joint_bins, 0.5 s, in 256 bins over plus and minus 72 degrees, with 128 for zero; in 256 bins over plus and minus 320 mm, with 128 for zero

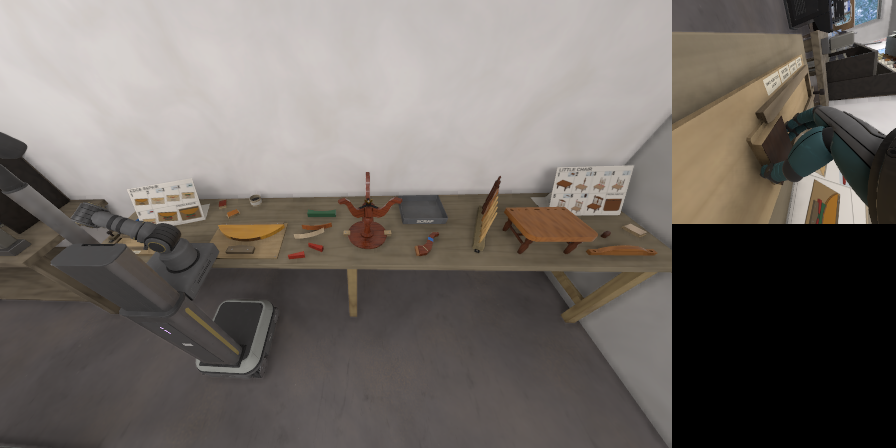R joints -94 53 -32 113 -17 -26 2, 296 424 790, 48 0 -88, 0 100 0, 47, tips 13 10 105, 18 69 105, 4 69 105. Torso joints 563. Base. Camera -544 -825 1751, 71 9 -70, 6 -100 -7

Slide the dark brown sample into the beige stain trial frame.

136 139 138 93 125 152 132 101 128 128 128 128 128 128 128 128 128 128 128 128 128
